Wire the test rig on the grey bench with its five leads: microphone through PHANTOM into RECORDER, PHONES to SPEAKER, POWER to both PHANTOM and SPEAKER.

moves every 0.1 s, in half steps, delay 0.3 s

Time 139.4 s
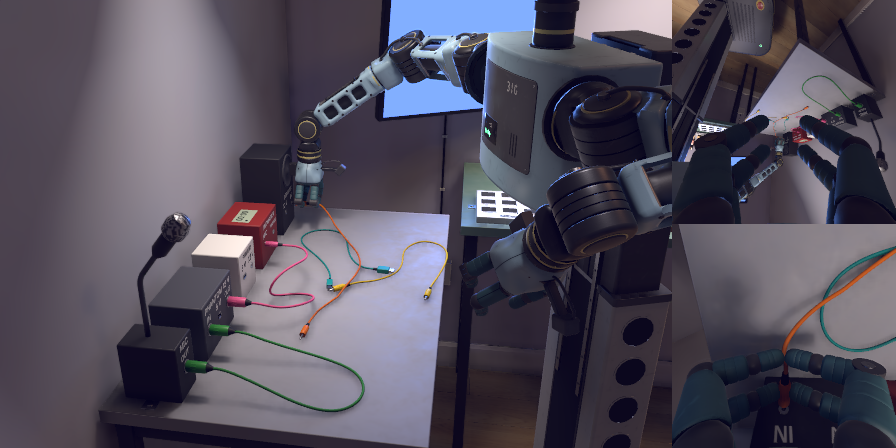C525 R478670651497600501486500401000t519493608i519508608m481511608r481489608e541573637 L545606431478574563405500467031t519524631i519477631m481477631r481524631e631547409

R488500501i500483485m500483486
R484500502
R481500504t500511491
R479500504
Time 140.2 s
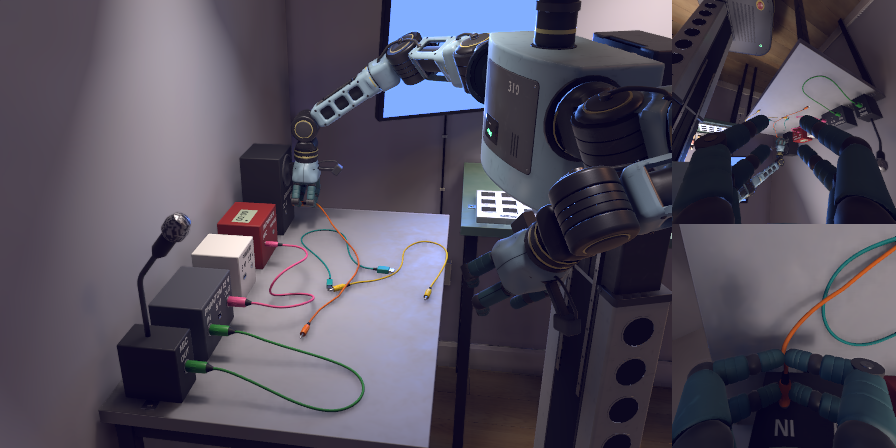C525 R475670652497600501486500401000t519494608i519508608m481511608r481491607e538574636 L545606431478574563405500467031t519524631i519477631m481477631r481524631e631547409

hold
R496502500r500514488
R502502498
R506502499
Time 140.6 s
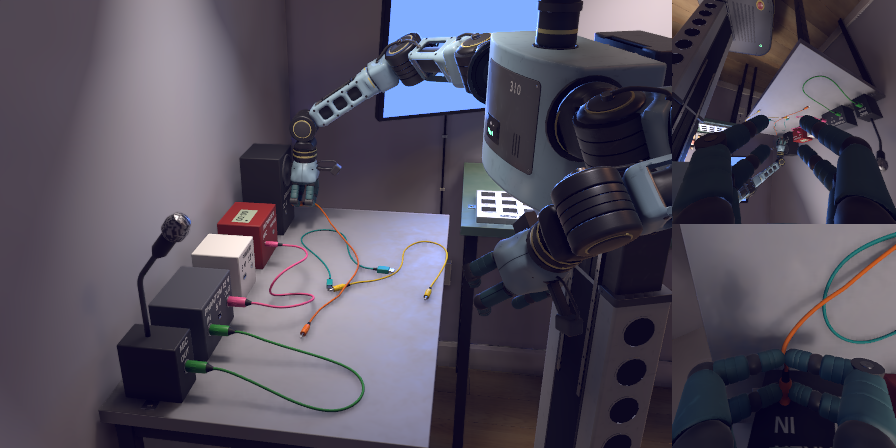C525 R475670652497600501486500401000t519494608i519508608m481511608r481491606e538574636 L546606431478574563405500467031t519524631i519477631m481477631r481524631e630547408

hold
R504502496
hold
hold
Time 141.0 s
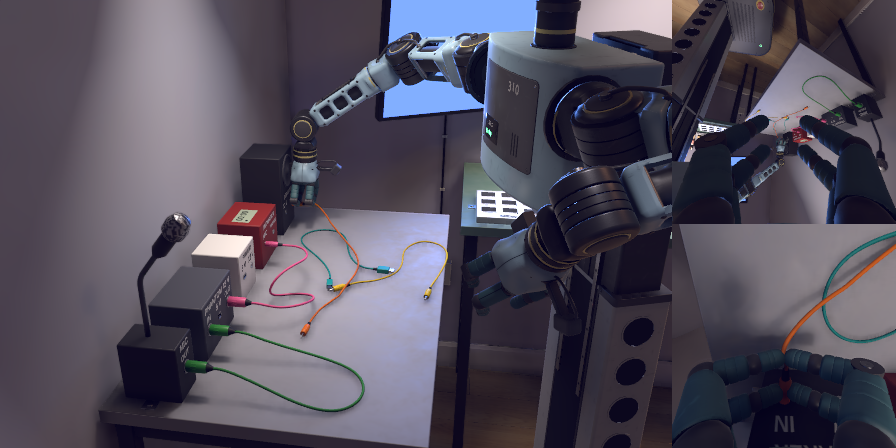C525 R475670652496600501486500401000t519494608i519508608m481510608r481492606e539573636 L545606431478574563406500467031t519524631i519477631m481477631r481524631e631547409

hold
hold
Rt500509492i500486487m500487489r500512490
R502502500t500500497i500495495m500495496r500504496
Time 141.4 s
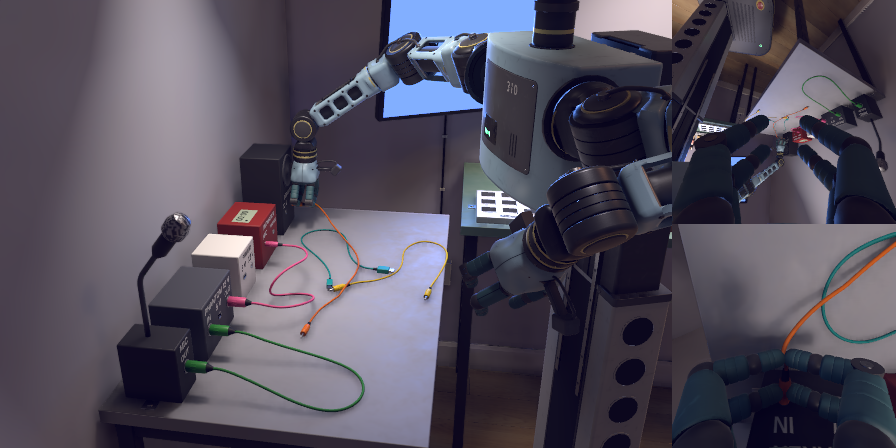C525 R475670652497600501486500401000t519494608i519508608m481510607r481491606e539573637 L545606431478574563406500467031t519524631i519477631m481477631r481524631e631547409

Rt500490500i500508500m500506501r500493501
R504500500t500489501i500513501m500511502r500489502
R512490497t500487502i500514502m500512503r500488503
R525474494t500493501
R541442488i500503501m500503501r500496502
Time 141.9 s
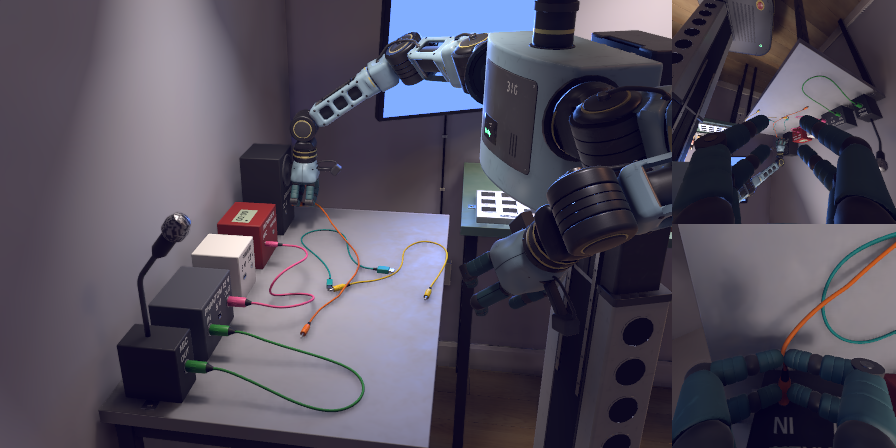C525 R475670652497600501486500401001t519491607i519508607m481511607r481490606e539574636 L545606431478574563405500467031t519524631i519477631m481477631r481524631e631547409

R552414479498498500500r500500501
R545400452498494500500m500499500r500501500
R528404424498486498500
R511430389500472498500
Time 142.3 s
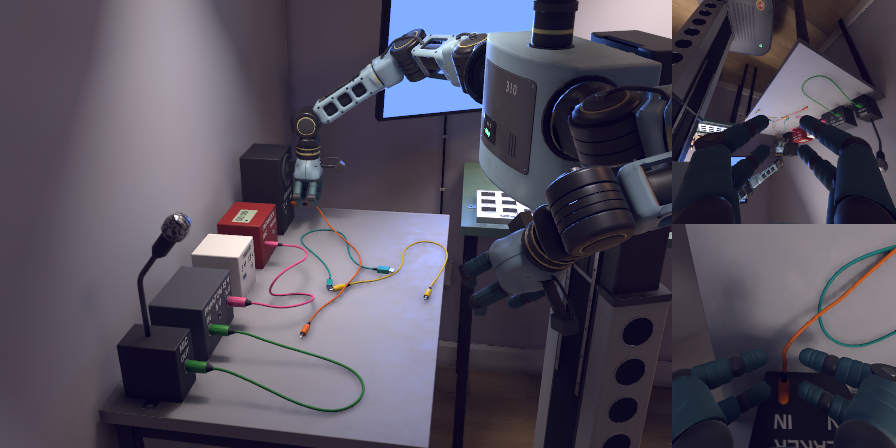C525 R479665651497600501486500401026t519479609i519521609m481521609r481479609e547569640 L545606431478574563405500467031t519524631i519477631m481477631r481524631e631547409

R500458361500458498500
R498480345500448498500
R498492339498442498500
R498498339498440498500
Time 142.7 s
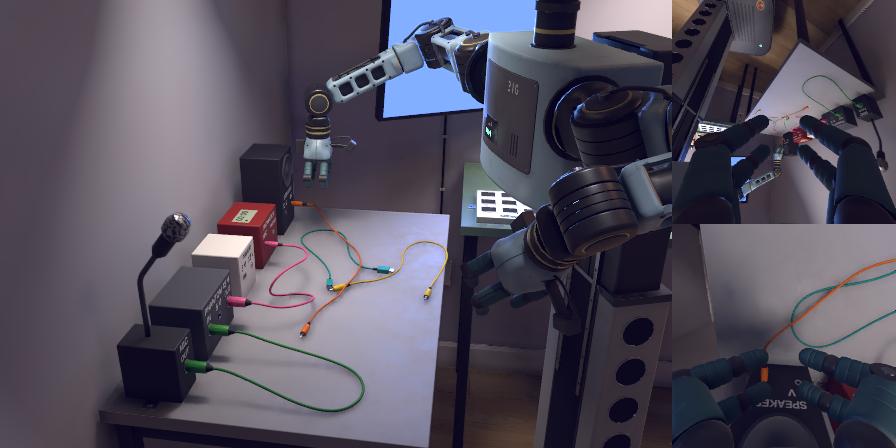C525 R484650637497600501496501400025t519479609i519521609m481521609r481480609e555566642 L545606431478574563405500467031t519524631i519477631m481477631r481524631e631547409

R498498337498440498500
R498500337498440498500
R500500337498440498500e415520469
R500500339498440500500e408518458
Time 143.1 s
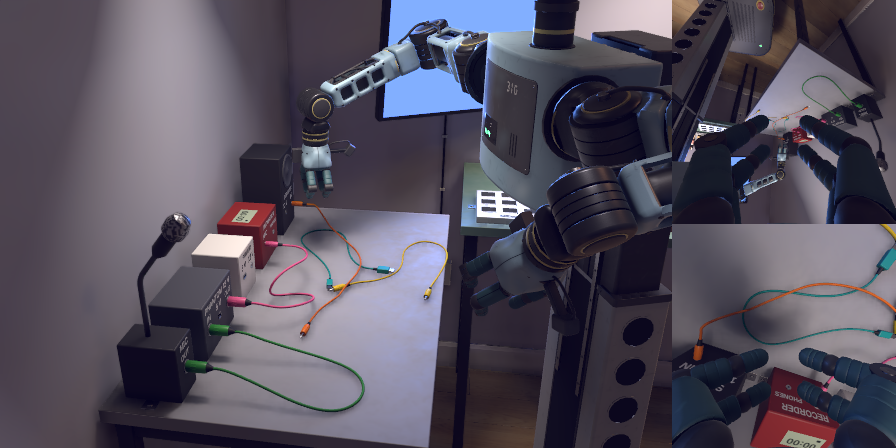C525 R483649611498600500529501404025t519479609i519521609m481520609r481480609e548568640 L545606431478574563405500467031t519524631i519477631m481477631r481524631e631547409

R498498341500440500500
R498498341500440500500
R500498341500440498500
R500502341498440500500
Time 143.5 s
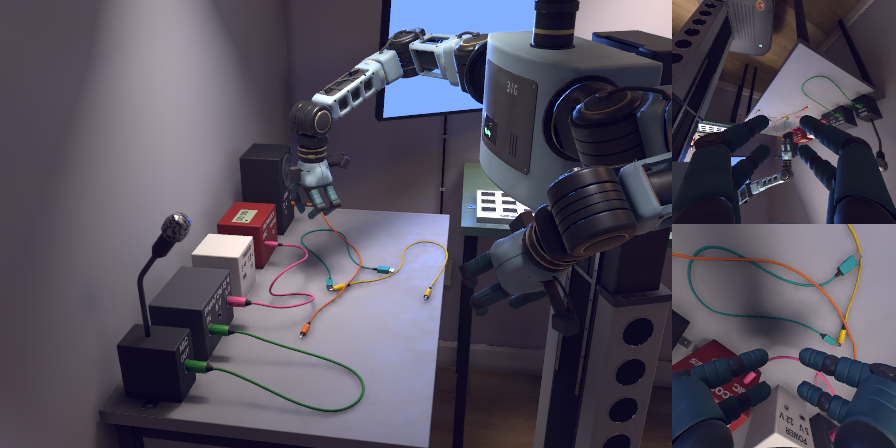C525 R483649586499600500557500418025t519479609i519521609m481520609r481480609e536571636 L545606431478574563405500467031t519524631i519477631m481477631r481524631e631547409

R500510341498440500500e404522396
R500532345498442500500e413526387
R500554357500446500500
R501578388500458500500
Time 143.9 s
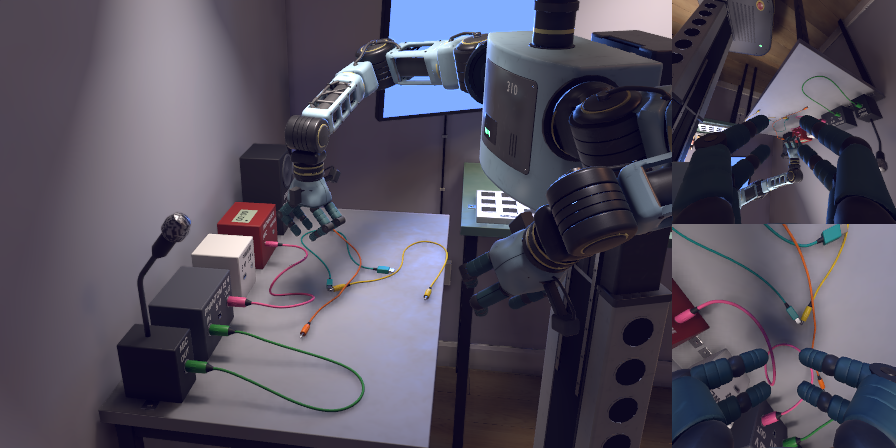C525 R482649556500600500585500447025t519479609i519521609m481520609r481480609e515576619 L545606431478574563405500467031t519524631i519477631m481477631r481524631e631547409

R502590422498470502500
R500580460498484502500
R501560486
R500534500
